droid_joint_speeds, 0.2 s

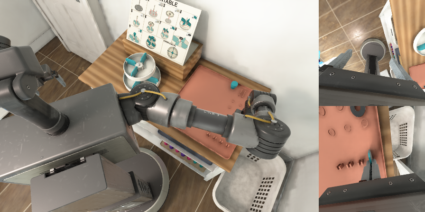R joints 84 135 -117 100 -58 -1 -71, -37 -686 43, 0 0 -100, -82 -57 0, 3. L joints 122 18 -94 131 -74 27 -155, 371 110 312, 0 0 -100, 0 -100 0, 110. Torso joints 753. Base. Camera -242 -226 1003, 44 -11 -89, -35 -93 -6

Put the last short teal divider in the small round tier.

[0.06, 0.03, 0.04, 0.00, -0.09, -0.03, -0.03, 1.00, 0.00, 0.00, 0.00, 0.00, 0.00, 0.00, 0.00, 0.00, 0.001, 0.000, 0.000, 0.00]
